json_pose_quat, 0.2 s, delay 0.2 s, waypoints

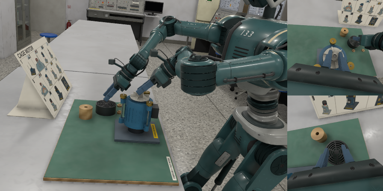R 568 -204 88, 59 2 -81, 5 -100 1, 41. L 443 -24 192, 67 -18 -72, -26 -97 0, 19. Base. Camera 571 962 540, -13 -93 -35, -99 10 11
{"right": {"position": [0.568, -0.204, 0.088], "rotation": [0.005, -0.950, -0.026, -0.311], "gripper": 0.041}, "left": {"position": [0.443, -0.024, 0.192], "rotation": [0.047, 0.920, -0.120, 0.370], "gripper": 0.019}, "base": [0.000, 0.000, 0.000]}

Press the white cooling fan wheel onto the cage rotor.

{"right": {"position": [0.568, -0.203, 0.088], "rotation": [0.004, -0.950, -0.023, -0.311]}, "left": {"position": [0.443, -0.024, 0.196], "rotation": [0.049, 0.921, -0.126, 0.366], "gripper": 0.009}, "base": [0.000, -0.001, 0.000]}
